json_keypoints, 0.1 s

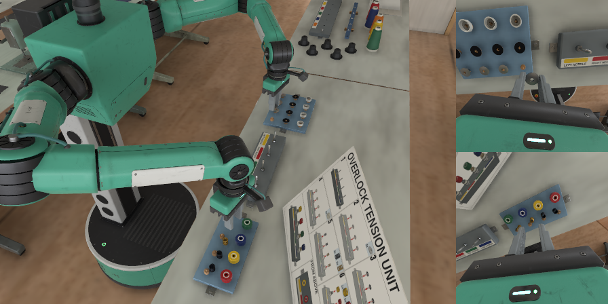R 624 -319 161, 0 -1 -100, -24 -97 1, 27. L 568 232 104, -1 -1 -100, -23 -97 1, 25. Base. Camera 799 -752 848, -28 66 -70, 93 37 -2
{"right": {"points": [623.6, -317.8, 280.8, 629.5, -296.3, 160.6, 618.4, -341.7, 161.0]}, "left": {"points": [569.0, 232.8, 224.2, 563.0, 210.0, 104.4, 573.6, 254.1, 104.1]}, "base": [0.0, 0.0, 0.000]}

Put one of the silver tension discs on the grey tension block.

{"right": {"points": [624.1, -318.2, 280.5, 630.1, -296.6, 160.3, 618.9, -342.0, 160.7]}, "left": {"points": [584.5, 191.0, 238.0, 579.1, 171.7, 118.1, 588.1, 209.3, 117.9]}}
